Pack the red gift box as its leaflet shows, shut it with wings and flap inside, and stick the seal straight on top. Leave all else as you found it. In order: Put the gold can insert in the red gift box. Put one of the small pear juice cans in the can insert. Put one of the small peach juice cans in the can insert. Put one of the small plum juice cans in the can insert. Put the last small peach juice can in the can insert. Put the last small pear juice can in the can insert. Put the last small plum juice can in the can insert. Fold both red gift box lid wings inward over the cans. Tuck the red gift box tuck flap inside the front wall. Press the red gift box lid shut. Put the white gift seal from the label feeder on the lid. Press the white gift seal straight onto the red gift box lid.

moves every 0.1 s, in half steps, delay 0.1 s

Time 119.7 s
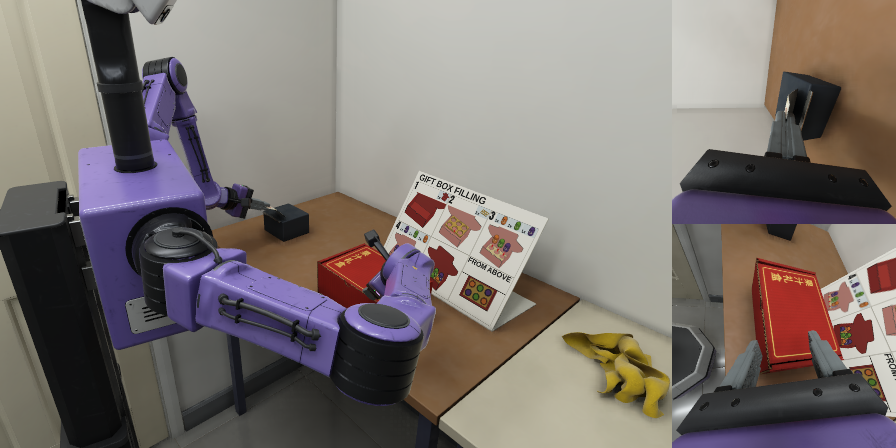C526 R531640468487563577572453551066e513586349 L451646589570541558469591474000e394542555

R575444530489524511500 L600490412504502496500
R561442547487528513503 L607498405505502494500
R544448555484532514500 L607498401
R532454560484534514500 L605494399503502494500
R522462561484534514500 L604490396505502494500
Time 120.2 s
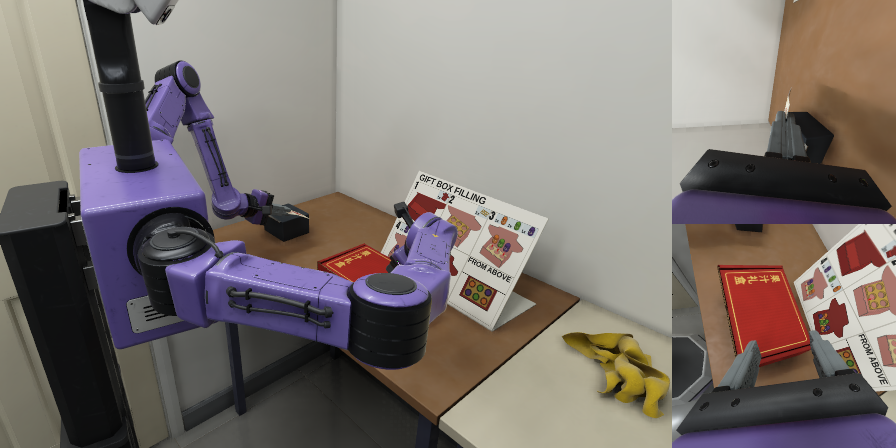C526 R543630476495569573584464540069e517579359 L471645571572537559471593476000e403548558

R514466560485534512500 L602486394505502494500
R508466559485532512500 L598484390505502494500
R502466559487532513504 L595482385503502494500
R498466558486534515500 L589482381503502494500
R492466555484534514500 L587482379
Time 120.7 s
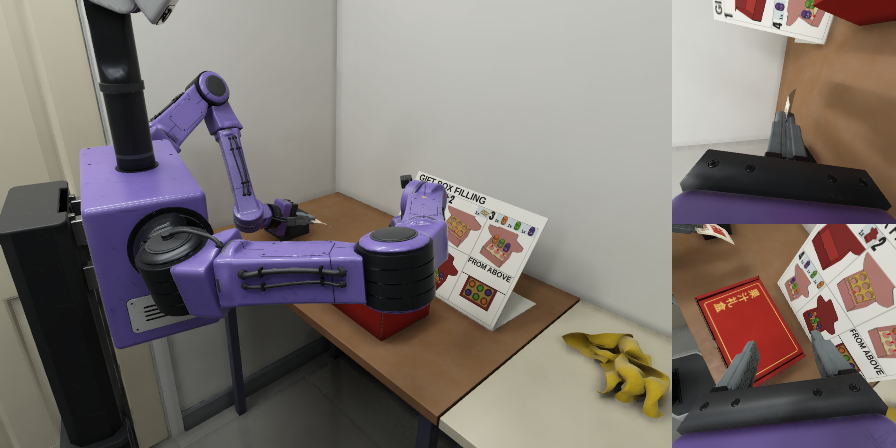C526 R545623488503575566594476523073e520570372 L490642550573533560474594479000e423553554

R490470555484534514500 L585486378502502496500
R488472555484532514503 L585488378502504496500
R482480554484532514500 L585494378503504494500
R478488554484532514500 L585498378503502494500
R474496554484534514500 L587500381503502494500
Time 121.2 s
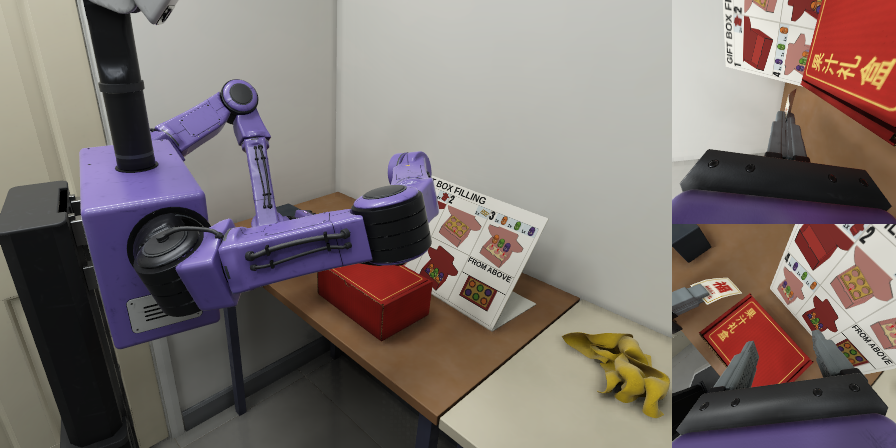C526 R542619499508583556599488504076e519563387 L506640526575529560477596482000e444557541

R472504551486534515500 L589500383502502496500
R473510545487532513500 L592492389502502496500
R474514537487528511500 L591484399502502496500
R479516530489522509500 L579478418
R484516520491518507500 L563476438
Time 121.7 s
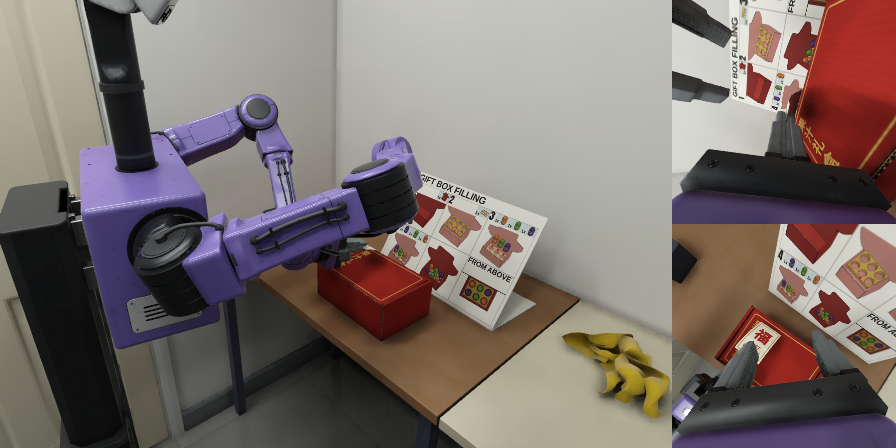C526 R537620508511588546599496484076e516560401 L524638506576526560480597484000e457563525

R489510513 L540480464
hold
R496502504
L502498498
hold
